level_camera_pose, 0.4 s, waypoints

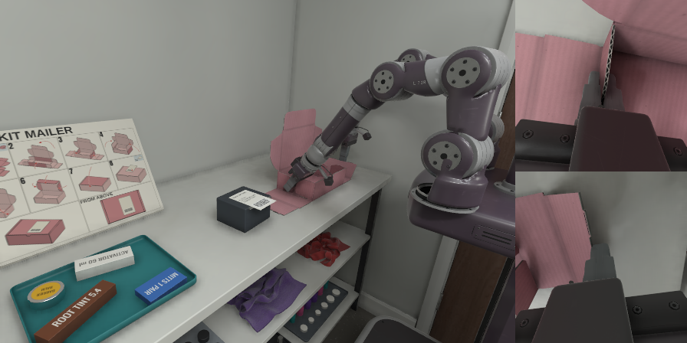R 395 363 1216, -7 100 6, 67 0 75, 0. L 130 398 957, -42 82 38, 66 -1 75, 7. Base. Camera 423, 1 34 94, 100 -4 0
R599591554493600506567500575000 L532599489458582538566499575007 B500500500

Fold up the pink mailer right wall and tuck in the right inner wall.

R593589547480598491564520574000 L533600490458582538567500574000
